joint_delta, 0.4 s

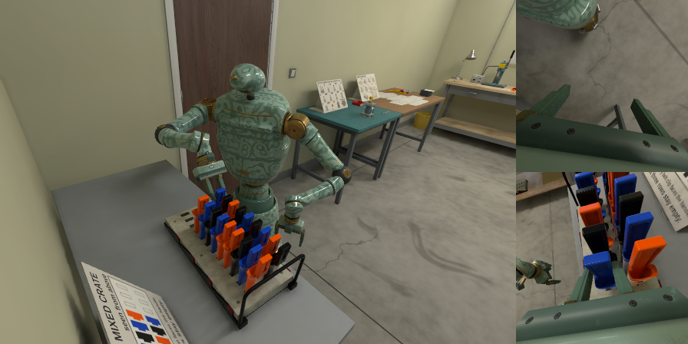R joints 93 12 -73 87 -130 79 -12, 582 95 959, 29 54 -79, 88 -47 0, 35. L joints 9 55 -31 116 70 -94 68, 338 327 627, 0 0 -100, 0 100 0, 110. Torso joints 228. Base. Camera 1264 505 1515, -81 -31 -49, -39 92 6

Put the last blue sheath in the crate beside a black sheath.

R500499498499501503499520 L500501500501500500500500
